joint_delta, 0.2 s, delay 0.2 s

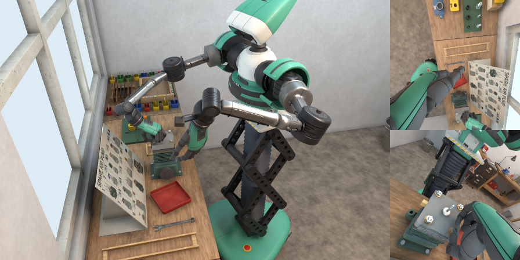R joints 83 9 -93 43 118 -103 -123, 484 -58 195, -1 0 -100, -93 36 1, 10, tips 18 29 107, 17 65 108, 6 43 74, -10 40 66, -21 39 60. L joints 95 71 -71 90 -69 91 -49, 501 301 450, 32 -85 -42, 8 -41 91, 10, tips 69 -88 87, 29 -109 120, 5 -116 127, -18 -110 121, -41 -93 104. Torso joints 381. Base. Camera 769 1110 1057, -32 -77 -56, -91 40 -4

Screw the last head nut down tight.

R501496500492499498497492t500505500i501495500m500500500r500500500l500500500 L500500500500500500500499t499501500i500500500m500500500r500500500l500500500
